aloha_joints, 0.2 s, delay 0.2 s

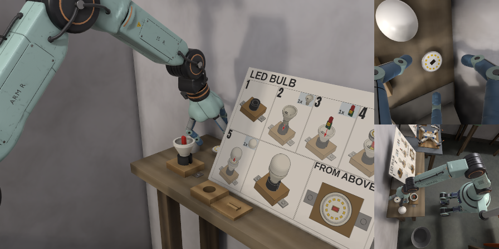R joints -8 24 90 -4 28 45, 619 84 64, 43 5 -90, 74 -59 32, 92, tips 0 -54 146, 47 27 147, -47 27 147. Torso joints 135. Camera -76 -723 520, 55 75 -37, 79 -61 -5
[-0.138, 0.422, 1.572, -0.064, 0.497, 0.792, 0.64, 0.000, -0.054, 0.146, 0.047, 0.027, 0.147, -0.047, 0.027, 0.147, 0.135]

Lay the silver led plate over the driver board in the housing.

[-0.137, 0.546, 1.351, -0.033, 0.774, 0.766, 0.55, 0.000, -0.045, 0.146, 0.039, 0.023, 0.147, -0.040, 0.023, 0.147, 0.135]
